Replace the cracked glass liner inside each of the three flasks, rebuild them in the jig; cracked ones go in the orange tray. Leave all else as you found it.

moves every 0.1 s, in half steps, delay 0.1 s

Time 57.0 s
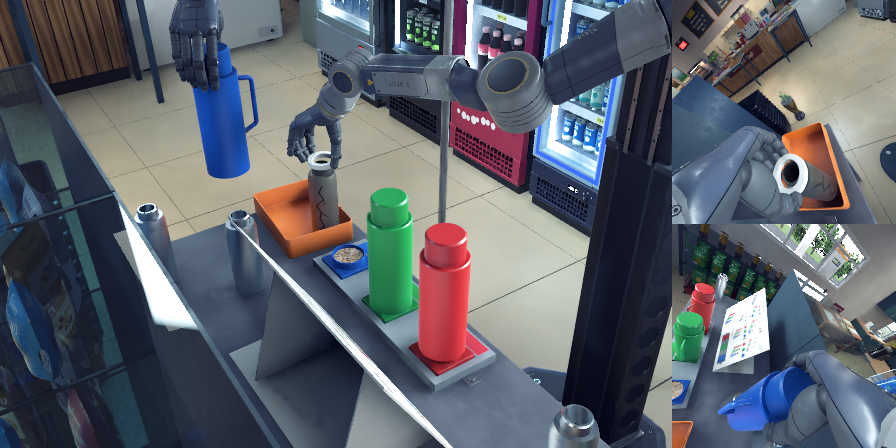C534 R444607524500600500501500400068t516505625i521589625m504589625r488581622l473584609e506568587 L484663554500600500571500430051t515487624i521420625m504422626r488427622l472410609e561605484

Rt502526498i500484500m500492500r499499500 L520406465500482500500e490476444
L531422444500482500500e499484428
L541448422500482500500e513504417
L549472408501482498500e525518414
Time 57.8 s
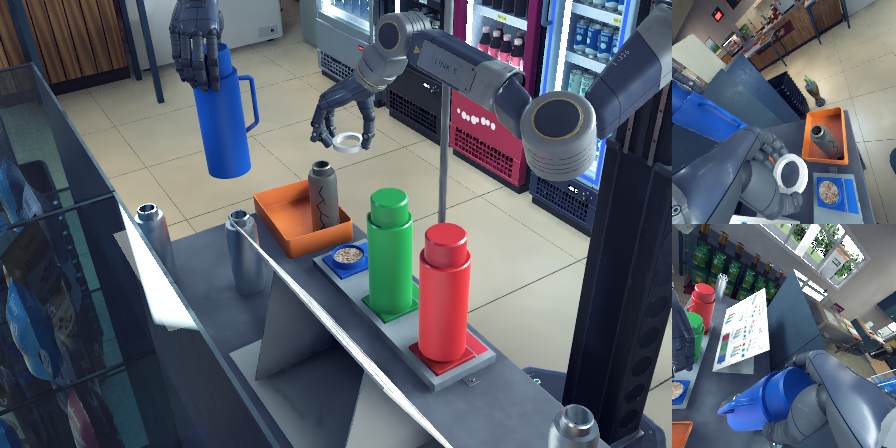C534 R444607523500600500501500400068t516505625i522589625m504589626r486581622l473584609e506568587 L499642524499600501588501452051t515487624i521420625m504422626r488427622l472410609e567607452

L551494403500482500500e558520433
L550494402501482498500e564520440
L550494402499482497500e567520447
L550494402499482497500e568518454
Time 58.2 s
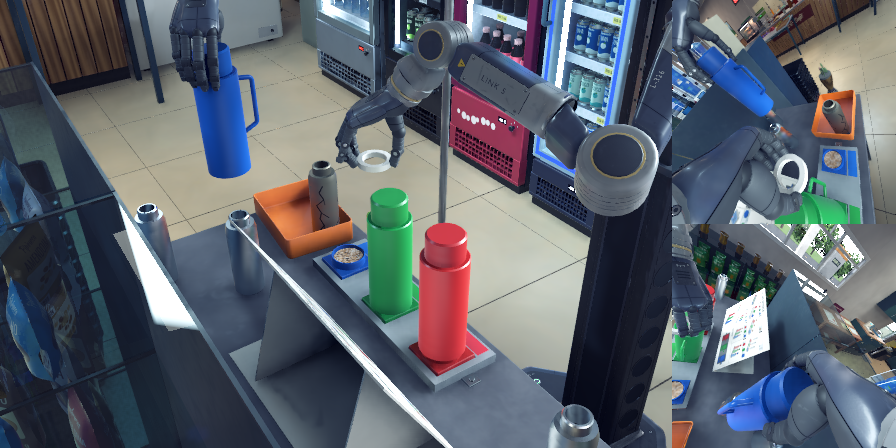C534 R444607524500600500501500400068t516505625i522589625m504589626r486581622l473584609e506568588 L509640503499600501594501465051t515487624i521420625m504422626r488427622l472410609e581612437

R504498500 L551494403499482497500e574518456
L551494403498482499500e578516461
L551494403498482499500e580514466
L551492403501482498500e581512474
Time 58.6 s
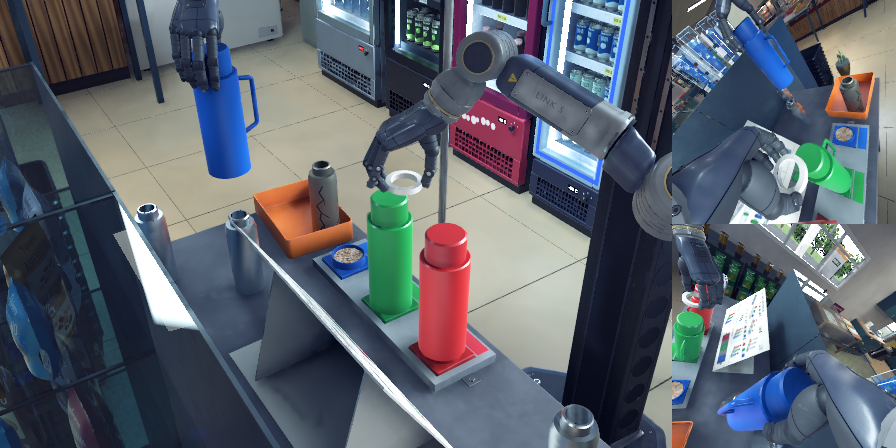C534 R444607523500600500501500400068t516505625i522589625m504589626r486581622l473584609e506568587 L520638481499600500598501479051t515487624i521420625m504422626r488427622l472410609e598617427

L551492403501482498500e580510480
L549492404498482499500e577508485
L549492404498482499500e574506490
L549492404500482500500e574504495
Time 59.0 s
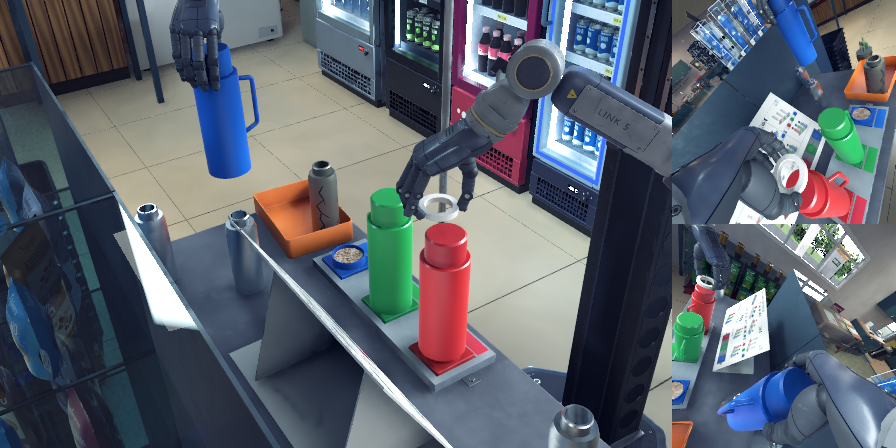C534 R444607523500600500501500400068t516505625i522589625m504589626r486581622l473584609e506568587 L531637459499600500600501493051t515487624i521420625m504422626r488427622l472410609e617620423

L549492404500482500500e570502499
L550492405501482498500e563498503
L550492406501482498500e558496505
L548492405498480499500e552496504
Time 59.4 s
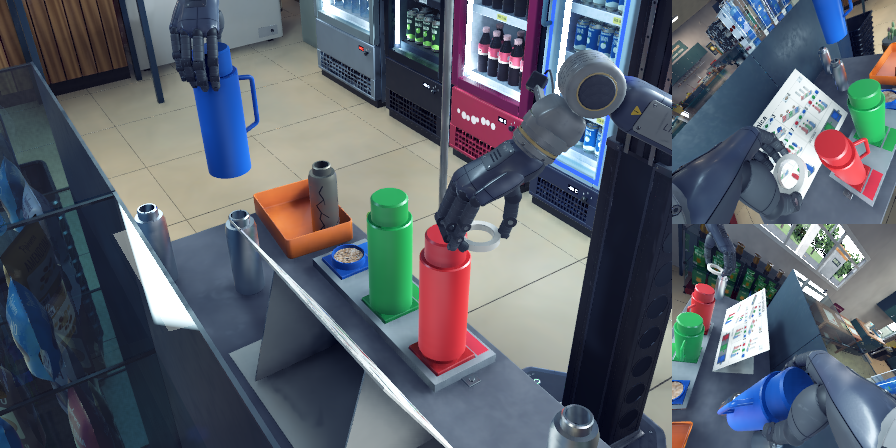C534 R444607523500600500501500400068t516505625i522589625m504589626r486581622l473584609e506568587 L541635438500600501600500507051t515487624i521420625m504422626r488427622l472410609e633620423

Rt500526497i499484499m500491499r501500500 L549492404498480499500e547496504
L549492404500482500500e542494506
L548492405500482500500e537490503
L550492406498482499500
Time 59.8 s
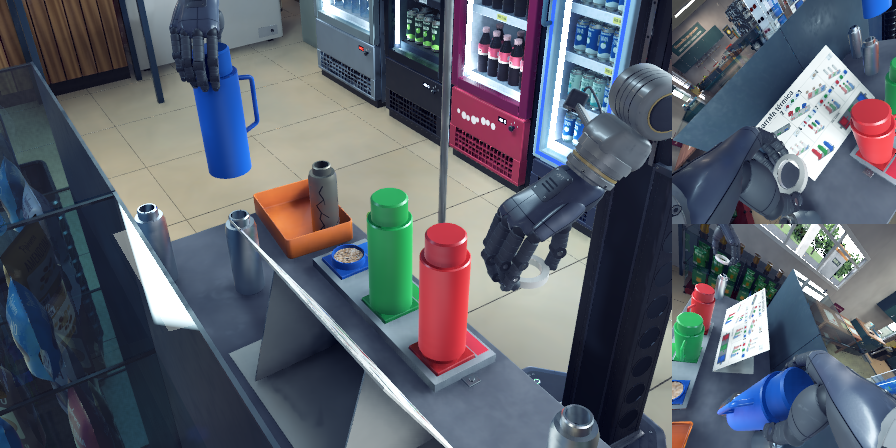C534 R444607523500600500501500400068t515505624i522589625m504589625r487581622l473584609e506568587 L552634416500600501598500522051t515487624i521420625m504422626r488427622l472410609e645620425

Rr500498500 L550496405498482499500
L543514414500482500500
L536538429500482500500
Rt501526498r501500500 L526550453498486499500e512516520
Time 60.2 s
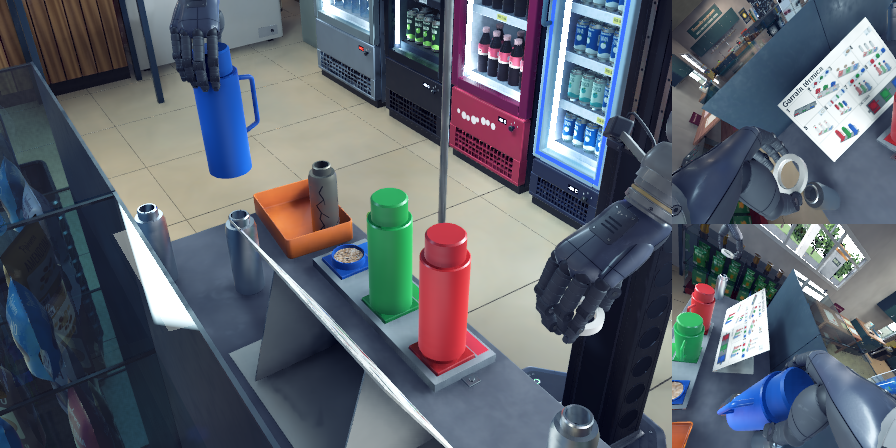C534 R444607523500600500501500400068t515505624i522589625m504589625r487581622l473584609e506568587 L561636396500600501594500535051t515487624i521420625m504422626r488427622l472410609e651619426

L513544479498490499500e509514518
L504530496
L502512501500498500500
Rr500498500
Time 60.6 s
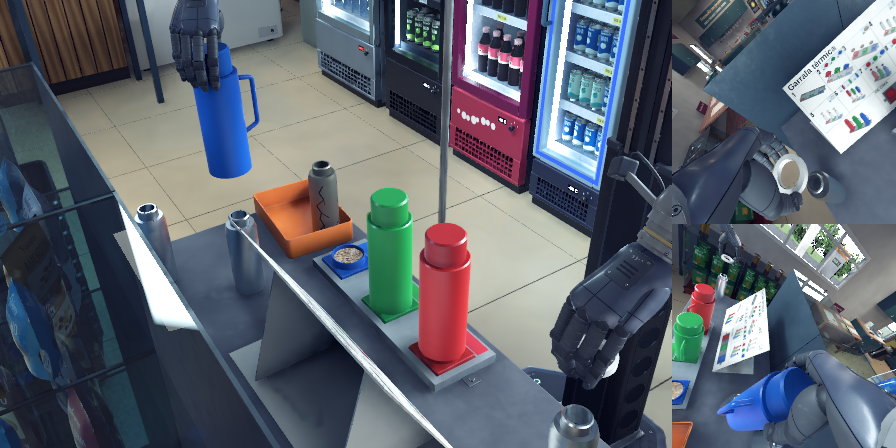C534 R444607523500600500501500400068t515505624i522589625m504589625r488581622l473584609e506568587 L564644391500600500591500541051t515487624i521420625m504422626r488427622l472410609e653622431

hold
hold
Rt502526497r500500499 Lt500485498i499508499m500508497
L503498504
L500500504
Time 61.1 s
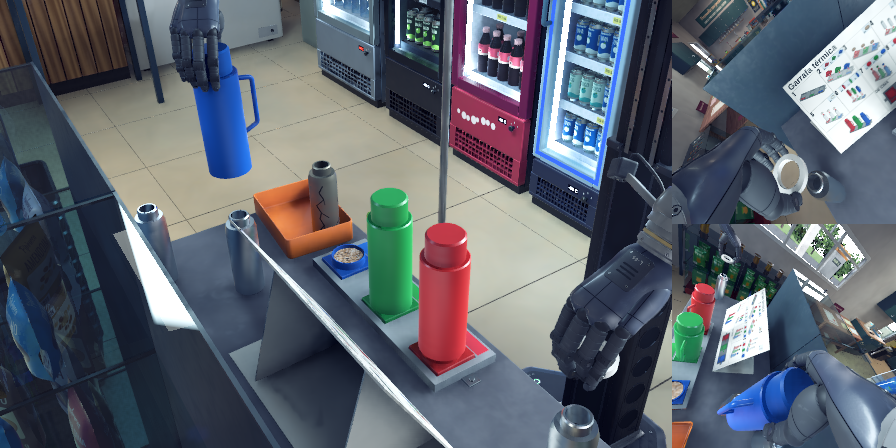C534 R444607523500600500501500400068t516505624i522589625m504589625r487581621l473584609e506568587 L564644391500600500591500541051t515487624i521420625m504423625r488427622l472410609e653622431

L500500504
Rt501526498r500498500 L500500504
hold
hold
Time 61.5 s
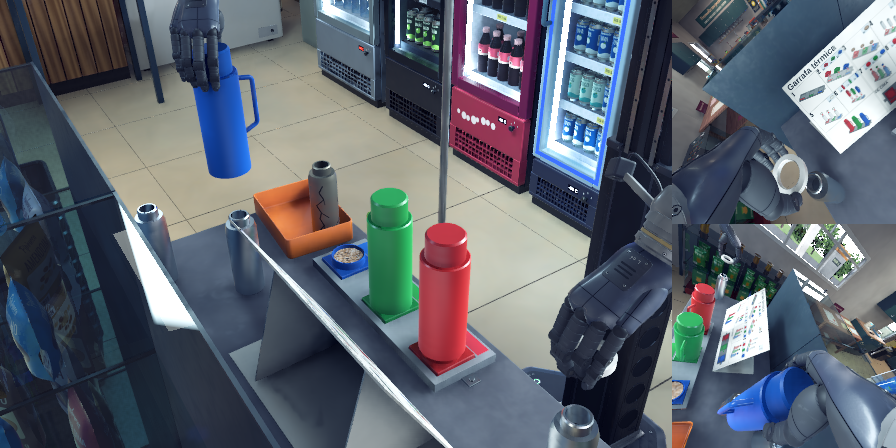C534 R444607523500600500501500400068t516505624i522589625m504589625r487581621l473584609e506568587 L563644392500600500591500541051t515487624i521421625m504423625r488427622l472410609e653623431

Rr500500501 L502512501
L502530501499500502500t500480497i500510499m501508498l500501500
L502552501t500479497m501509498
L501568503
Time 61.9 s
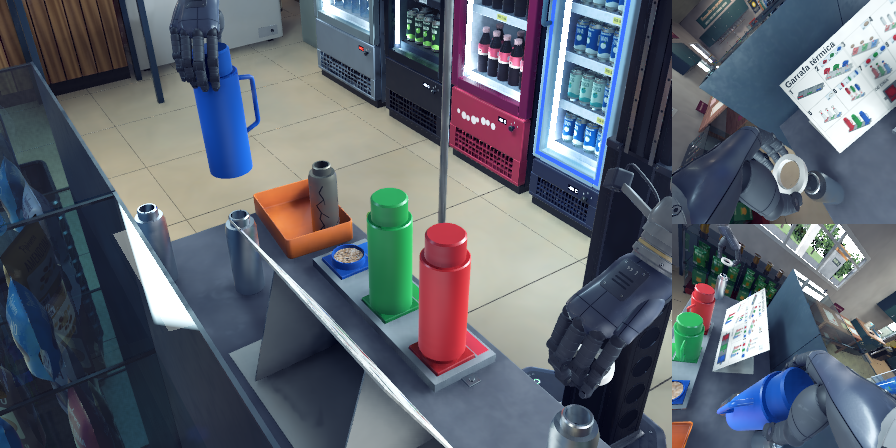C534 R444607523500600500501500400068t516505624i522589625m504589625r487581622l473584609e506568587 L563649392500600500591500541050t515487624i521421625m504423625r488427622l472411609e653624433

L501572503l500502500e497524528
L501568503e497518523
L504550502
L504532502
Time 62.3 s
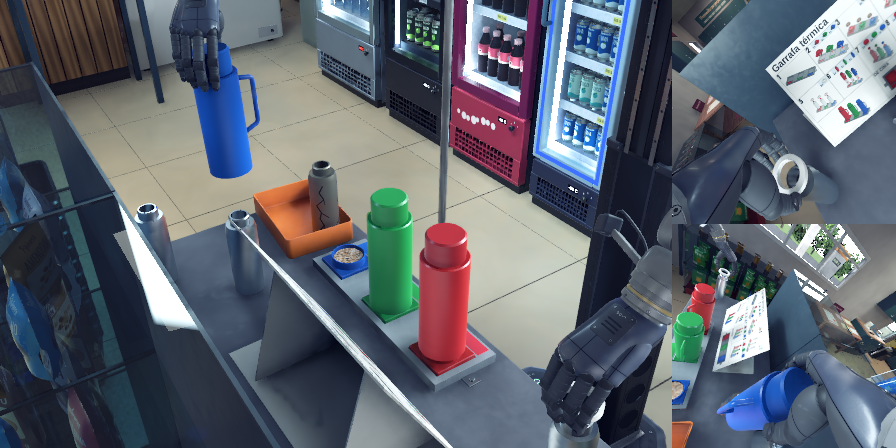C534 R444607523500600500501500400068t516505624i522589625m504589625r487581622l473584609e506568587 L563665392500600500591500541050t515487624i521421625m505423625r488427622l472413609e653630439

L502522501l500501500
L502516501
hold
L502502501l500501500
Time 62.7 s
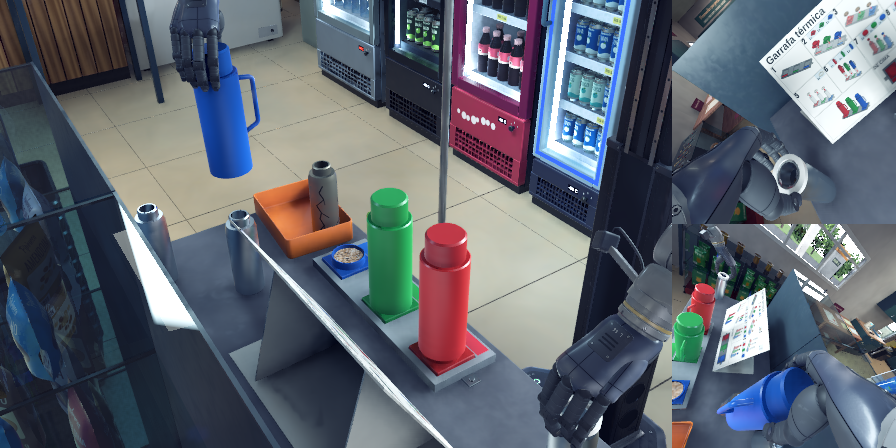C534 R444607523500600500501500400068t516505624i522589625m504589625r487581622l473584609e506568587 L563669392500600500591500541050t515487624i521421625m505423625r488427622l472414609e652632442

hold
hold
L503508504
L503516504t501484498i499508499m500507498l500501500
